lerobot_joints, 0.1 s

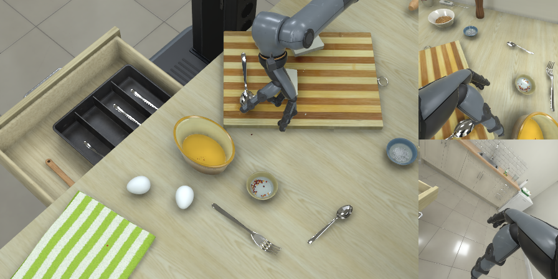R joints 60 99 -45 113 -99 71 -132, 530 -290 327, 0 0 -100, 98 -21 0, 96, tips 17 -13 122, 29 106 123, 6 107 125, -18 107 121. L joints -46 66 52 116 -117 88 -44, 364 548 220, 64 -9 -76, 51 -69 51, 93, tips 17 8 123, 28 -100 125, 6 -102 125, -13 -40 67. Torso joints 626. Camera 1085 1025 1576, -37 -34 -86, -67 74 0
{"right_j1.pos": 60.3, "right_j2.pos": 98.7, "right_j3.pos": -44.9, "right_j4.pos": 113.1, "right_j5.pos": -99.5, "right_j6.pos": 71.0, "right_j7.pos": -131.8, "right_grip.pos": 100, "right_thumb_x.pos": 16.9, "right_thumb_y.pos": -12.7, "right_thumb_z.pos": 121.9, "right_index_x.pos": 29.1, "right_index_y.pos": 106.0, "right_index_z.pos": 123.5, "right_middle_x.pos": 5.6, "right_middle_y.pos": 107.0, "right_middle_z.pos": 124.6, "right_ring_x.pos": -18.0, "right_ring_y.pos": 106.8, "right_ring_z.pos": 121.1, "left_j1.pos": -46.0, "left_j2.pos": 66.4, "left_j3.pos": 52.5, "left_j4.pos": 116.0, "left_j5.pos": -116.7, "left_j6.pos": 88.3, "left_j7.pos": -44.1, "left_grip.pos": 97, "left_thumb_x.pos": 16.6, "left_thumb_y.pos": 8.3, "left_thumb_z.pos": 123.3, "left_index_x.pos": 28.4, "left_index_y.pos": -100.1, "left_index_z.pos": 125.4, "left_middle_x.pos": 5.6, "left_middle_y.pos": -101.8, "left_middle_z.pos": 124.9, "left_ring_x.pos": -13.1, "left_ring_y.pos": -40.1, "left_ring_z.pos": 66.6, "t1.pos": 625.9}

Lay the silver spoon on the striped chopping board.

{"right_j1.pos": 60.4, "right_j2.pos": 98.5, "right_j3.pos": -44.9, "right_j4.pos": 112.9, "right_j5.pos": -99.5, "right_j6.pos": 71.1, "right_j7.pos": -131.8, "right_grip.pos": 100, "right_thumb_x.pos": 16.8, "right_thumb_y.pos": -12.7, "right_thumb_z.pos": 121.9, "right_index_x.pos": 29.1, "right_index_y.pos": 105.9, "right_index_z.pos": 123.5, "right_middle_x.pos": 5.6, "right_middle_y.pos": 107.0, "right_middle_z.pos": 124.6, "right_ring_x.pos": -18.0, "right_ring_y.pos": 106.8, "right_ring_z.pos": 121.1, "left_j1.pos": -40.5, "left_j2.pos": 76.5, "left_j3.pos": 46.0, "left_j4.pos": 102.8, "left_j5.pos": -115.2, "left_j6.pos": 89.7, "left_j7.pos": -46.1, "left_grip.pos": 97, "left_thumb_x.pos": 16.7, "left_thumb_y.pos": 8.2, "left_thumb_z.pos": 123.7, "left_index_x.pos": 28.4, "left_index_y.pos": -101.6, "left_index_z.pos": 124.9, "left_middle_x.pos": 5.6, "left_middle_y.pos": -101.6, "left_middle_z.pos": 124.9, "left_ring_x.pos": -13.2, "left_ring_y.pos": -40.2, "left_ring_z.pos": 66.4, "t1.pos": 626.0}
